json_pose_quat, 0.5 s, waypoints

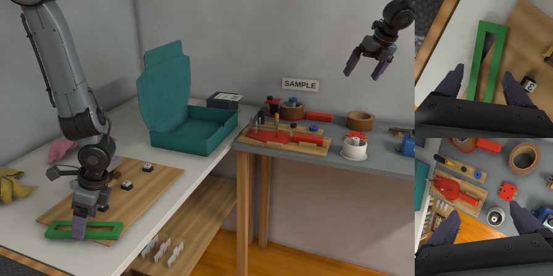R 593 -131 269, 26 31 -91, 36 -91 -21, 94. L -21 571 41, -5 32 -95, 99 15 0, 73. Base. Camera -627 100 593, 88 22 -43, 22 -97 -4
{"right": {"position": [0.593, -0.131, 0.269], "rotation": [0.136, -0.964, -0.164, -0.158], "gripper": 0.094}, "left": {"position": [-0.021, 0.571, 0.041], "rotation": [0.124, -0.643, -0.748, -0.105], "gripper": 0.073}, "base": [0.000, 0.000, 0.000]}

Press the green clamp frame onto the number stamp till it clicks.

{"left": {"position": [-0.020, 0.574, 0.027], "rotation": [0.124, -0.646, -0.746, -0.106], "gripper": 0.033}}
